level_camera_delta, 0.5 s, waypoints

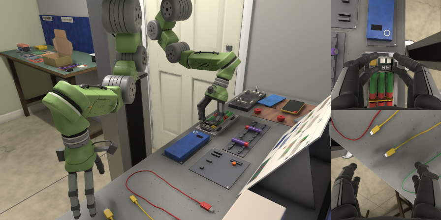R -211 455 473, 4 100 0, 9 0 -100, 126, tips 18 -74 147, 18 74 147, -18 74 147, -18 -74 147. L 165 485 896, -35 90 -28, -75 -9 65, 31, tips 18 23 147, 18 -24 146, -18 -23 146, -18 24 147. Base. Camera 537, -1 44 90, 100 3 0

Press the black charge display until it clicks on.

R500500500500500500500 L482492512494500492500t500500500i500500500m500500500r500500500 B500500500
